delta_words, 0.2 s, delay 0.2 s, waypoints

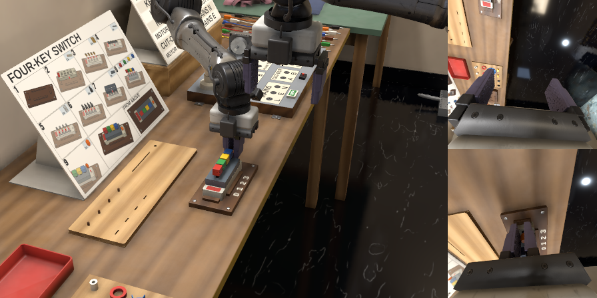R 23 672 1080, 0 100 0, 94 0 -35, 11. L 93 387 803, 0 100 0, 94 0 -34, 94. Base. Camera 1528, 0 53 85, 100 0 0

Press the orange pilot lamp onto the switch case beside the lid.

R down 6 tipaway 0 close 10 L right 0 B500500500
